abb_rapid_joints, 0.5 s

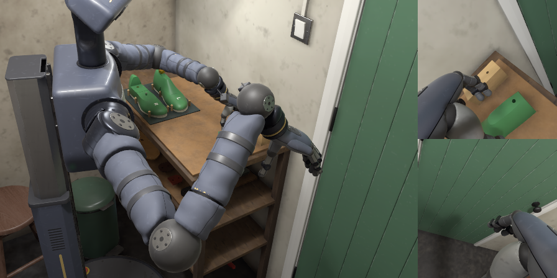R joints 58 76 -19 119 -101 98 -147, 449 -377 320, 0 0 -100, 100 0 0, 96, tips 15 -12 123, 21 106 124, 4 106 125, -13 107 122, -28 104 102. L joints 62 45 -70 120 38 -88 73, 519 156 90, -1 -1 -100, -100 -9 1, 65, tips 15 -7 125, 24 -86 126, 6 -87 125, -10 -40 66, -21 -39 59. Torso joints 713. Base. Camera 42 -1061 925, 25 78 -57, 96 -27 5
T_ROB_R: MoveAbsJ [57.8,75.9,-19.4,119.1,-100.8,98.0,-146.8], vmax, fine, tool0;
T_ROB_R: g_MoveTo 96.0;
T_ROB_R: Set_thumb [14.9,-12.1,123.1];
T_ROB_R: Set_index [21.1,105.7,124.2];
T_ROB_R: Set_middle [3.9,106.3,125.3];
T_ROB_R: Set_ring [-12.5,106.7,121.6];
T_ROB_R: Set_little [-28.2,104.4,102.2];
T_ROB_L: MoveAbsJ [62.3,45.4,-70.4,119.9,37.9,-87.6,73.1], vmax, fine, tool0;
T_ROB_L: g_MoveTo 65.2;
T_ROB_L: Set_thumb [15.0,-6.7,124.6];
T_ROB_L: Set_index [23.6,-86.5,125.5];
T_ROB_L: Set_middle [6.3,-87.3,125.1];
T_ROB_L: Set_ring [-10.0,-40.1,66.2];
T_ROB_L: Set_little [-21.3,-38.9,59.3];
Set_torso [713.1];
Set_base [0.0,0.0,0.0];

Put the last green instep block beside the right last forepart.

T_ROB_R: MoveAbsJ [57.7,76.0,-19.4,119.1,-100.7,97.9,-146.8], vmax, fine, tool0;
T_ROB_L: MoveAbsJ [62.9,38.0,-71.1,115.2,34.6,-94.9,80.1], vmax, fine, tool0;
T_ROB_L: g_MoveTo 65.1;
T_ROB_L: Set_thumb [15.2,-6.3,124.6];
T_ROB_L: Set_index [23.4,-86.4,125.5];
T_ROB_L: Set_ring [-10.0,-40.2,66.4];
T_ROB_L: Set_little [-21.0,-39.0,58.5];
